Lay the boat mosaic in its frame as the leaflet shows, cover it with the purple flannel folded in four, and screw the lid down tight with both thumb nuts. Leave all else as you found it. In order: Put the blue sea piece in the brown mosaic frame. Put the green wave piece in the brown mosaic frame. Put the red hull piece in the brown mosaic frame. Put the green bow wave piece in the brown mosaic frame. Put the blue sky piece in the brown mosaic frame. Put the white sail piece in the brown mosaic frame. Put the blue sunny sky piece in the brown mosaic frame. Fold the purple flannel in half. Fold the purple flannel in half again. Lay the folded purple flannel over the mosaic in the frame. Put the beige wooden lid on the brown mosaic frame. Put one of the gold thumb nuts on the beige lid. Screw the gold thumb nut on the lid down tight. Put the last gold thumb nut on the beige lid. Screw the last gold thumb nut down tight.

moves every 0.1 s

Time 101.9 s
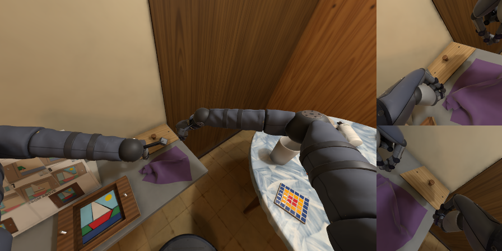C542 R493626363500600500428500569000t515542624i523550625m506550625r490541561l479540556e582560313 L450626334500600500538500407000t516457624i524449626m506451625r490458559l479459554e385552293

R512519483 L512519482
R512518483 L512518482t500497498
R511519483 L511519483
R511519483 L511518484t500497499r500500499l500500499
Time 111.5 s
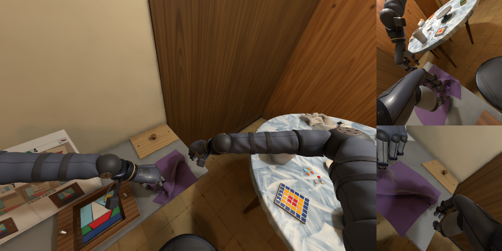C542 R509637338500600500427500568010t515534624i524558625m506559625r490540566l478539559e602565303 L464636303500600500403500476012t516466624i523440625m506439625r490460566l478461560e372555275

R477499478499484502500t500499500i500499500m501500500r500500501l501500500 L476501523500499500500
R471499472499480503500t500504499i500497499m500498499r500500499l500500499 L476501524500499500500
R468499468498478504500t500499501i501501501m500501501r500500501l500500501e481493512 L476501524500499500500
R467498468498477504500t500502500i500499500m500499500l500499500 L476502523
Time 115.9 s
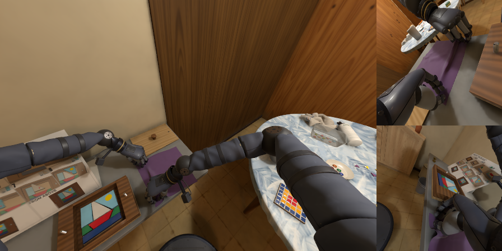C542 R466649296485598490405483474007t514536624i524558625m506558625r490540566l478539560e568575315 L436650338501600500400501500006t515463624i523442625m506442625r490460565l479461559e376565282

Rt502491501i500504500m500504500 L499502502t500502500
R500497500t502481500i500513500m500512500 L499499502t500507501i501495501m500494501
R501491500t502470499i500516500m500520500 L499493501t500515501i501486501m500485501r500500501
R501479502500501500500t501474498i500517500m500517500 L500482501t500520501i500481500m500482500l500500501
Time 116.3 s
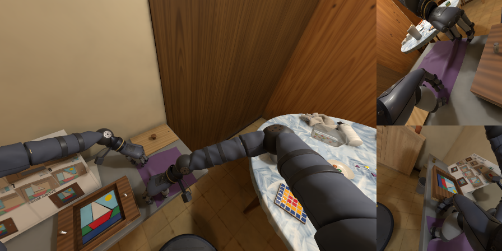C543 R467646296486598490405484474043t516514624i524571625m506573625r490540566l478539560e569573314 L435647337500600500400500500025t515473625i524433626m506433626r490460566l479461559e376564281

R503470505500503499500t499492499 L501472499t500516500i500484500m500485500
R510475515500511497500t499503500 L502472498500495500500
R517486529499521495500t499507501e513469502 L502478496500490500500i500497500m500496500e492486489
R521494539499527494500e519480498 L503487495500484500500e491487488
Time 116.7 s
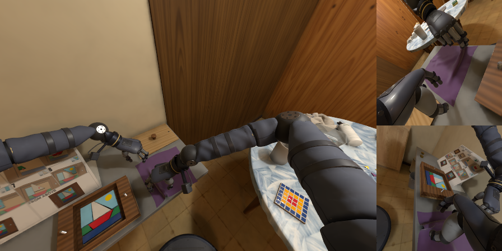C542 R472637306489599492401489496052t515513624i524579625m506580625r490540566l478539560e573561316 L436636337500600500401500490050t515486624i524421626m506421626r490460566l479461560e373558277

R524498543500530494500 L504495494500479500500
R525500544500531494500t500501500 L505499492500477500500
R525500544500532494500 L506499492500477500500
R525500544501532495500 L505499492500477500500
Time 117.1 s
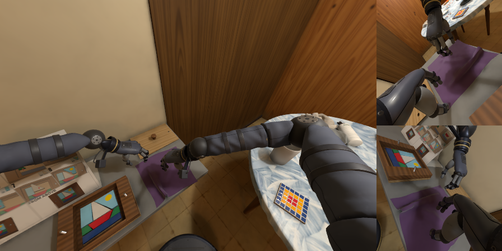C542 R481637323494600496407496537050t515514624i524579625m506580625r490540566l478539560e583563313 L438636334500600500408500460050t515486624i524421626m506421626r490460566l479461560e369555271

R525501543502531495500 L505499492500476500500
R521505537502526495500 L506499492500476500500
R516510528502520497500e499507499 L506499492499477500500
R508518515501512498500e497511499 L505499492500477500500e496509491
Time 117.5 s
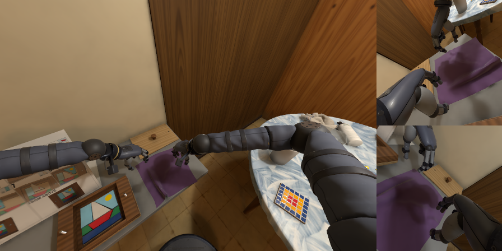C542 R491640340499600500430500571050t515514624i524579625m506580625r490540566l478539560e586567311 L440636330500600499431499428050t515486624i524421626m506421626r490460566l479461560e368553267

R502523505e497516498 L504499492500476500500
R500521500e497514498 L504499493500476500500
R500517499e499510498 L505499494500477500500
R500512499e498507499 L504499496501482500500
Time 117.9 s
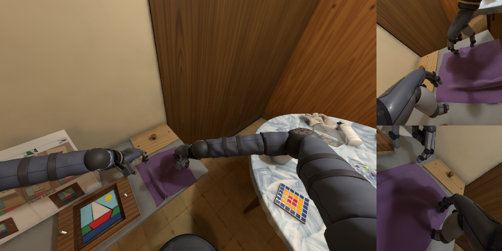C542 R492648340500600500431500572050t515514624i524579625m506580625r490540566l478539560e584573310 L442635327500600500459500409050t515486624i524421626m506421626r490460566l479461560e367558266

R500507500 L503499497501488500500
L501499498500494500500
L500500499
hold
hold
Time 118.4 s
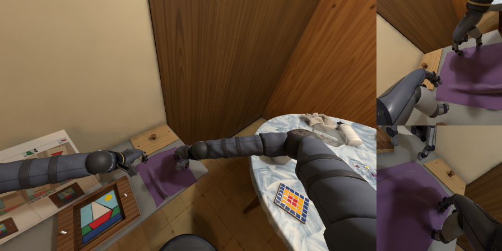C542 R492649340500600500431500572050t515514624i524579625m506579625r490540566l478539560e584574310 L443635326500600500467500406050t515486624i524421626m506421626r490460566l479461560e367559266

R501501500 L503501499500496500500
L505501497500492500500
R503501502 L509501495500486500500
R505502505500499500500 L512502495500481500500
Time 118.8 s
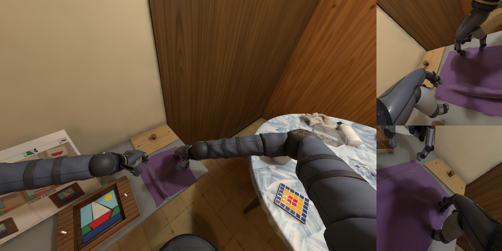C542 R492650341500600500431500572050t515514624i524579625m506579625r490540566l478539560e584574310 L445635325500600500479500402050t515486624i524421626m506421626r490460566l479461560e369561270

R507502508500498500500 L514503494500480500500
R509501510 L514502494499479500500
R510501510500499500500 L514502494499479501500e522512531
R510501510500498500500 L514503494500479501500e525513531
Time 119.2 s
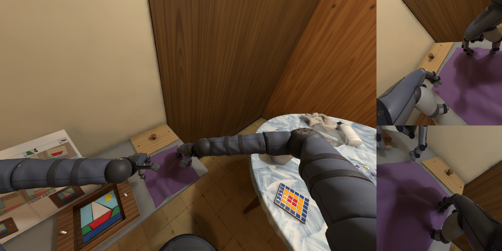C542 R495650344500600500429500571050t515514624i524579625m506579625r490540566l478539560e586573310 L450636323501600500507500400050t515486624i524421626m506421626r490460566l479461560e376567281

R509501510500498500500 L514503494500480500500e526515527
R508501509 L512504495500482500500
R506501506500499500500t499500500 L508509496500487501500
L504512498500493501500
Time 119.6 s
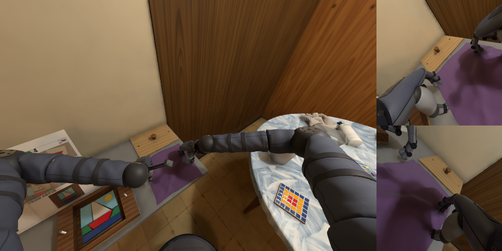C542 R498650347500600500428500569050t515514624i524579625m506579625r490540566l478539560e587571310 L456638320500600500535500406050t515486624i524421626m506421626r490460566l479461560e386574290

R502502502m500500501 L502511499499497500500
L500508500
L500504500
R501502500
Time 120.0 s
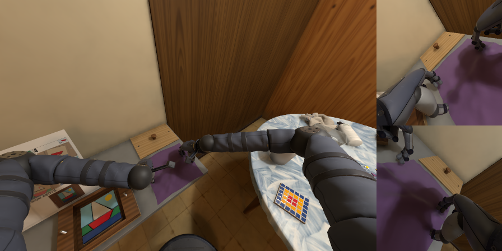C542 R499649348500600500427499568050t515514624i524579625m507579625r490540566l478539560e588571310 L456642320500600500539500408050t515486624i524421626m506421626r490460566l479461560e387576291

hold
hold
Rm499501500 L502506501501501500500
Rt499500501 L503513501
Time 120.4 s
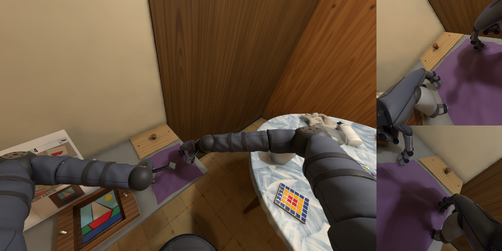C542 R499649348500600500427499569050t515514624i524579625m506579625r490540566l478539560e588571310 L457644320500600500538500408050t515486624i524421626m506421626r490460566l479461560e388577291

R501502500500500500500 L503516501501501501500
L503515501e504505503
L502511500500501500500
Rt500499500m501500500 L500507500
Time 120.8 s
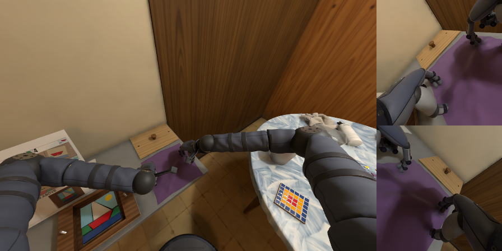C542 R498649348500600500427499568049t515515625i524579625m506580625r490540566l478539560e588571310 L458649320499600501537501407050t515486624i524421626m506421626r490460566l479461560e390579292

L500504500
R501502501501500501500
Rt500499499
hold
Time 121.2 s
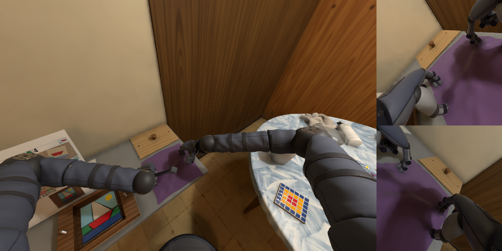C542 R499649348499600501427499568050t515515625i524579625m507580625r490540566l478539560e588571310 L458649320499600501537501407050t515486624i524421626m506421625r490460566l479461560e390579292

Rt499504500i500496500m500496500 Lt500495500i500505500m500504500
R500503500i500495500m500495500 Lt500494500m500505500
Rt500505500i500495500m500495500 Li500506500m500505500
R500504501t500505500i500495500m500495500 Lt500495500i500506500m500505500
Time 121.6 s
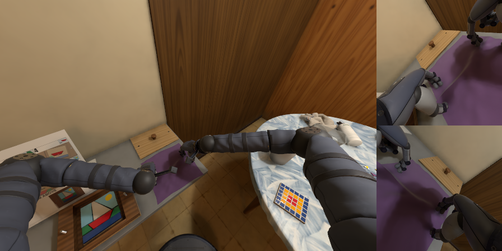C542 R499649348499600501427499568043t515516625i524574625m507574625r490540566l478539560e588571310 L458649320499600501537501407042t514483624i524426626m506426625r490460566l479461560e389580292

Rt500505500i500495500m500495500 Lt500495500i500506500m500505500
Rt500505500i500495500m500495500 Li500507500m500505500
Rt500505500i500495500m500495500 Lt501495500i500507500m500505500
Rt500506500i500495500m500495500 Lt501495500i500507500m500505500
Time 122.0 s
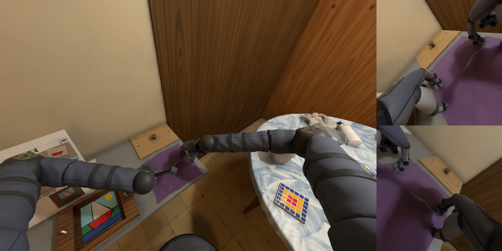C542 R499649348499600501427499568035t515518625i524568625m507568625r490540566l478539560e588571310 L458649321500600501537501407032t514480625i524433626m506432625r490460566l479461560e389579292

Ri500495500m500495500 Lt501495500i500507500m500505500
Rt500507500i500495500m500495500 Lt501494500i500507500m500505500
Rt500507500i500495500m500495500 Lt500494500i500507500m500505500
Rt500507500i500495500m500495500 Lt500494500i500508499m500505500
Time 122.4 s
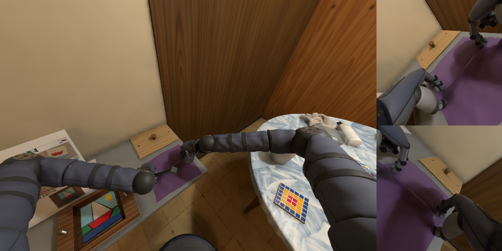C542 R499649348499600501427499568025t515522625i524562625m507562626r490540566l478539560e588571310 L458649321500600501537502407020t515474625i524441626m506438626r490460566l479461560e389579292

Rt500508499i500495500m500494500 Lt500494500i500508499m500505500
Rt500508499i500495500m500494500 Lt500493500i499507500m500505500
Rt501508500i500495500m500494500 Lt500493500i499506500m500506500
Rt501506500i500494500m500494500 Lt500492500i500506499m500506500
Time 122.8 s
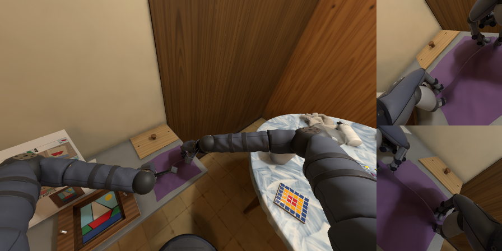C542 R498649349499600501427498568011t514529625i524556626m507555626r490540566l478539560e588571310 L458649320500600501537501407008t514470625i524449626m506445626r490460566l479461560e389579292

Rt501506500i500494500m500494500 Lt500491499m500506499
Rt500507499i500494499m500494499 Lt501490499m500506500
Rt500507500i500494499m500494500 Lt501490499m500505500
Rt500506500m500496500 Lt501491499m500504500
